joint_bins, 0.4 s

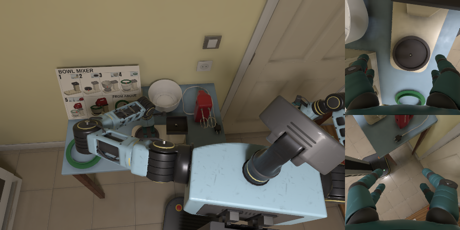R joints 8 51 -2 113 75 -93 44, 436 -282 314, 14 40 -91, 94 -34 -1, 79, tips 18 -48 131, 19 48 131, -19 48 131, -19 -48 131. L joints 40 71 -75 103 61 -58 54, 401 352 136, 10 1 -100, -96 -27 -9, 112, tips 19 73 127, 19 -74 126, -19 -72 128, -19 73 127. Torso joints 943. Base. Camera -142 207 1244, 49 2 -87, 12 -99 4

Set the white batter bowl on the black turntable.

128 128 128 128 128 128 128 182 128 128 128 128 128 128 128 128 128 128 128 128 130 126 132 128 108 153 102 226 128 117 129 128 139 129 128 139 129 128 118 129 128 128 128 128
